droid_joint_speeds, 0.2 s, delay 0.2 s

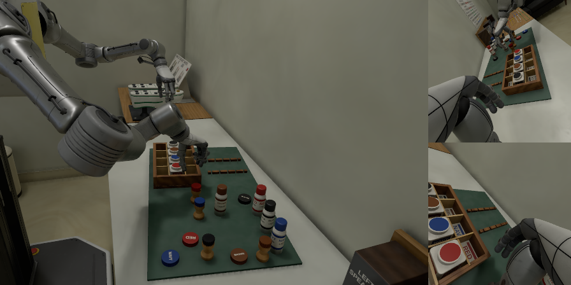R joints 38 58 -72 118 20 -53 64, 572 -196 121, 1 0 -100, 93 36 1, 51, tips 13 17 134, 25 84 135, 7 84 135, -11 44 71. L joints 24 56 -20 110 84 -75 -34, 573 310 211, 0 0 -100, -34 94 0, 60, tips 12 -13 134, 26 -89 136, 7 -89 135, -11 -44 71. Torso joints 818. Base. Camera 310 -1050 636, 33 84 -43, 94 -34 7

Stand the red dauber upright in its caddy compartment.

[-0.07, 0.09, -0.06, -0.15, -0.05, 0.27, -0.01, 0.51, 0.000, 0.000, 0.000, 0.000, 0.000, 0.000, 0.000, 0.000, 0.000, 0.000, 0.000, 0.000, 0.00, 0.00, 0.00, -0.01, 0.00, 0.00, -0.01, 0.42, 0.000, 0.000, 0.000, 0.000, 0.000, 0.000, 0.000, 0.000, 0.000, 0.000, 0.000, 0.000, 0.002, 0.000, 0.000, 0.00]
